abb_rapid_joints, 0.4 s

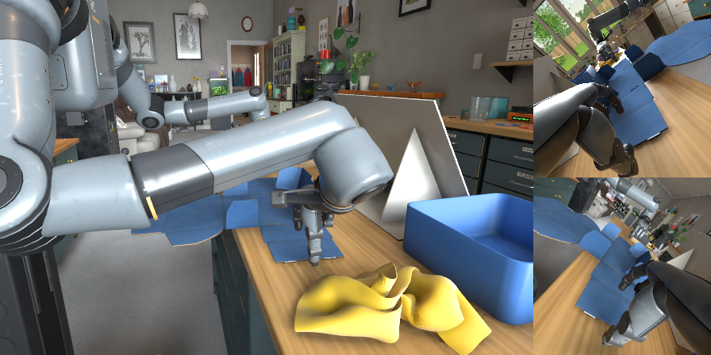R joints -1 38 2 105 87 -84 -69, 459 -262 835, 4 24 -97, 16 96 25, 45, tips 17 3 125, 27 86 122, 6 44 75, -13 40 67. L joints 16 38 -9 90 91 -88 -75, 511 226 835, -1 -25 -97, 3 97 -25, 31, tips 17 -13 111, 27 -79 113, 6 -44 75, -13 -41 67. Torso joints 676. Base. Camera 250 -754 1096, 25 93 -27, 96 -27 -1
T_ROB_R: MoveAbsJ [-0.5,37.7,1.8,105.4,87.0,-84.4,-69.0], vmax, fine, tool0;
T_ROB_R: g_MoveTo 45.1;
T_ROB_R: Set_thumb [16.7,3.4,125.1];
T_ROB_R: Set_index [27.2,86.2,122.0];
T_ROB_R: Set_middle [5.6,43.7,74.8];
T_ROB_R: Set_ring [-13.1,40.1,66.6];
T_ROB_L: MoveAbsJ [16.5,38.4,-9.4,90.3,90.8,-88.0,-75.5], vmax, fine, tool0;
T_ROB_L: g_MoveTo 31.5;
T_ROB_L: Set_thumb [17.3,-13.4,110.8];
T_ROB_L: Set_index [26.8,-79.0,112.6];
T_ROB_L: Set_middle [5.6,-43.8,74.7];
T_ROB_L: Set_ring [-13.1,-40.6,66.5];
Set_torso [675.5];
Set_base [0.0,0.0,0.0];

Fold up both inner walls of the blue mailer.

T_ROB_R: MoveAbsJ [0.0,36.7,0.1,101.9,86.1,-83.2,-71.8], vmax, fine, tool0;
T_ROB_R: g_MoveTo 29.4;
T_ROB_R: Set_thumb [17.7,19.6,123.8];
T_ROB_R: Set_index [26.3,70.6,114.7];
T_ROB_R: Set_middle [5.6,43.7,72.8];
T_ROB_R: Set_ring [-13.1,40.1,64.6];
T_ROB_L: MoveAbsJ [17.0,36.9,-11.0,87.0,89.5,-86.7,-77.9], vmax, fine, tool0;
T_ROB_L: g_MoveTo 22.2;
T_ROB_L: Set_thumb [17.3,-21.6,107.2];
T_ROB_L: Set_index [26.2,-71.6,109.0];
T_ROB_L: Set_middle [5.6,-43.8,73.7];
T_ROB_L: Set_ring [-13.0,-40.6,65.5];
